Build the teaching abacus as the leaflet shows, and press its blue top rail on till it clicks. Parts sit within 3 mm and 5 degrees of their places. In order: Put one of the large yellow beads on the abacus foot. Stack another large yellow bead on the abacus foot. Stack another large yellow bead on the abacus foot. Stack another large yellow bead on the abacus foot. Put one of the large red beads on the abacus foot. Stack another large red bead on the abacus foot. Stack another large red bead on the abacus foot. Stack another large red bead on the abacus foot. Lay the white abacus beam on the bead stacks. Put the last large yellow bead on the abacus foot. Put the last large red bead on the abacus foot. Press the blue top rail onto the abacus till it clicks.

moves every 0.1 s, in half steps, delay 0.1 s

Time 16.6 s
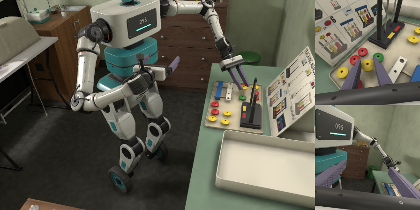C536 R498637528534507594594497466128e411666488 L604701560538564434413500450037e564628672

L487430437500468500500
L484434428500466500500
L481434428500466500500
L481434428500466500500
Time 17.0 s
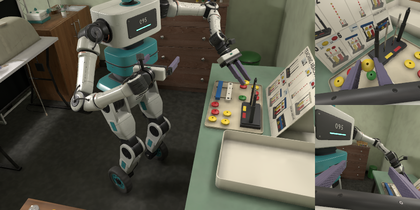C536 R498637528534507594594497466128e411666488 L601686546553564445428500431037e569629661

L483436429500464500500
L484438431500464500500
L486438432501466498500
L505446434501472498500
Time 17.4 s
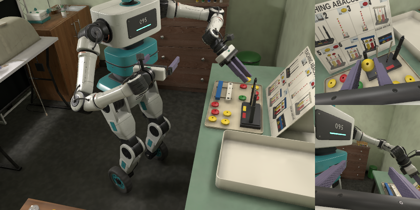C536 R498637528534507594594497466128e411666488 L597672531565564460448499414037e572630634

L527460439500478500500
L537480458500486500500
L532494480498492499500
L519500492
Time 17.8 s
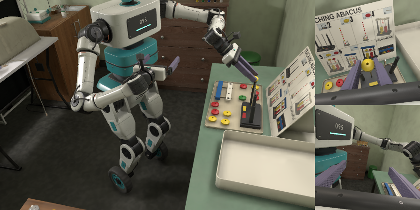C536 R498637528534507594594497466128e411666488 L602665520570565471462500408037e569626614

hold
hold
hold
L501504498507500498500
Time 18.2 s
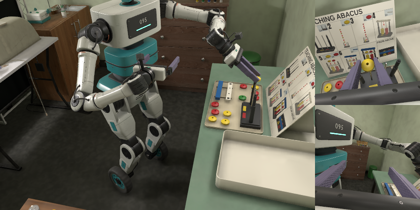C536 R498637528535507594594497466128e411666488 L603665519571564471462500407037e569626613

L499508494511500496500
L499514494
L498522499503500500500
L502528501e500502500
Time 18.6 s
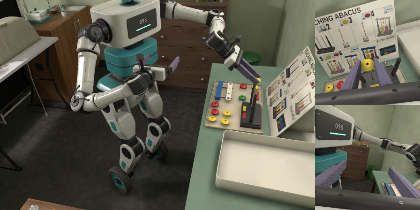C536 R498637528535507594594497466128e411666488 L603667518572564474462505407037e568626610

L500536500e498508499
L500556500
L500578500
L500592500
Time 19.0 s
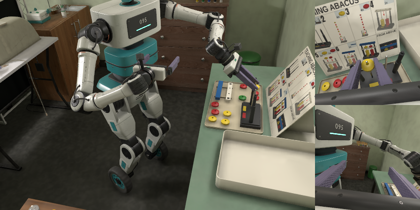C536 R498637528535507594594497466128e411666488 L603678518572565475463505407037e567629610

L500594500
L499588502
L499578502
L500558500
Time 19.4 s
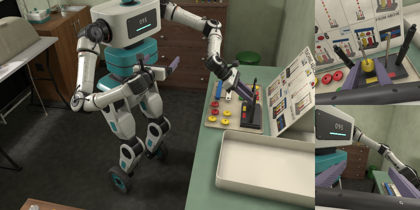C536 R498637528535507594594497466128e411666488 L603697518572564474462505408037e564638609

L499536502500500500510
L499516502500500500507
L500508500
hold
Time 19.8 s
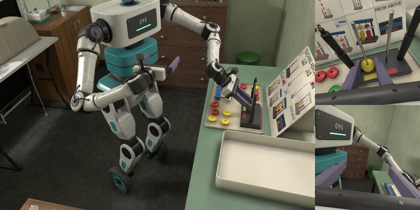C536 R498637528535507594594497466128e411666488 L603704518572564474462505408047e562643608

hold
hold
hold
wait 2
L489490504
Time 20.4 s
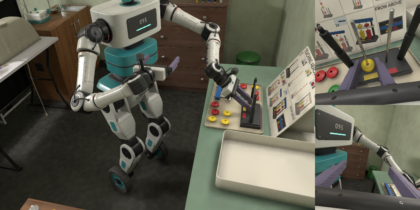C536 R498637528535507594594497466128e411666488 L603705518572565474462505407044e562643608

L475478508
L452468515500502500500
L428468516500504500505
L412486513497510500500
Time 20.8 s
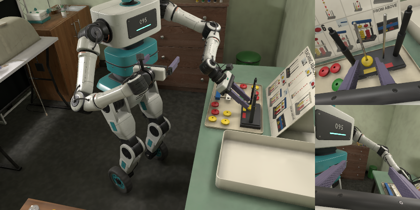C536 R498637528534507594594497466128e411666488 L596699521572565473461505408044e564642610

L402510506494516501510
L402522503494518501500
L408522502496516499500e493516499
L429516502497512500500
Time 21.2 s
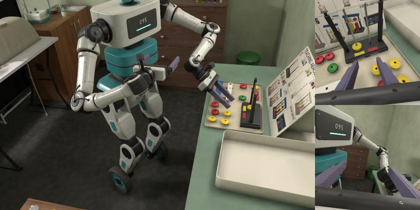C536 R498637528534507594594497466128e411666488 L575701522568563463451501413054e563645613

L456510500499508502500
L479506501
hold
hold
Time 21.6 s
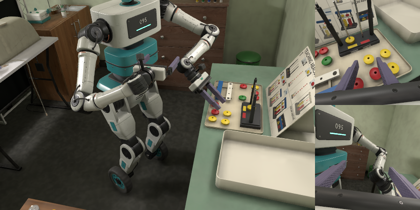C536 R498637528534507594594497466128e411666488 L566703522566563459447500415054e562647612

hold
L509510492
L518518484
L526526480
L529530480
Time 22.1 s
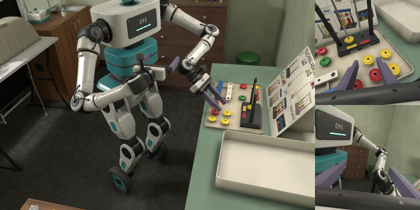C536 R498637528535507594594497466128e411666488 L568705521566563459447500415054e562647612

L525526482
L520518485498500499475
L512510492
hold
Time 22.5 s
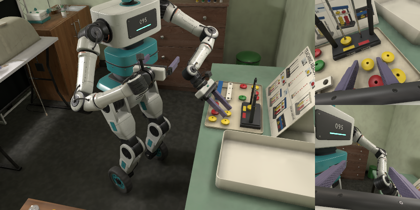C536 R498637528535507594594497466128e411666488 L574710517566563459447500415054e560649610

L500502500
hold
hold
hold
